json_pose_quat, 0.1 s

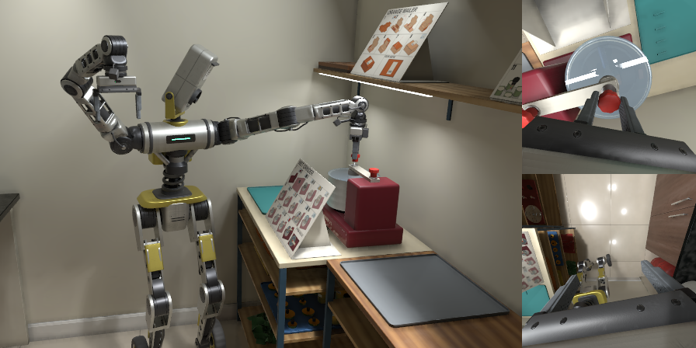R 402 -280 518, 0 0 -100, 0 -100 0, 110. L 378 657 305, 0 0 -100, -73 68 0, 36. Base. Camera 1892 -513 749, -86 42 -27, 43 90 2
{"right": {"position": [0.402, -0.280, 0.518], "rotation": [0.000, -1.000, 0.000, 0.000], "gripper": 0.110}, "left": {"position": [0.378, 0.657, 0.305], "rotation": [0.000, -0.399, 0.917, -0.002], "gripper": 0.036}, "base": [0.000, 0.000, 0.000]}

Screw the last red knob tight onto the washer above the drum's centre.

{"left": {"position": [0.378, 0.656, 0.296], "rotation": [0.000, -0.398, 0.917, -0.002], "gripper": 0.026}}
